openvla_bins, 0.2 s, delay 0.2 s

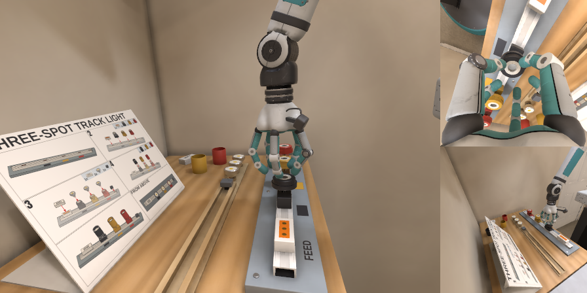R 140 47 562, 8 97 25, -71 -11 69, 55, tips 0 -35 145, 32 -16 146, 27 25 146, -14 32 145, -33 -7 145. Base. Camera 318, -8 -97 -25

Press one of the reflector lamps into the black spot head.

111 121 162 127 119 126 116 128 127 128 129 129 128 127 128 128 127 128 128 127 127 129 128 128 128
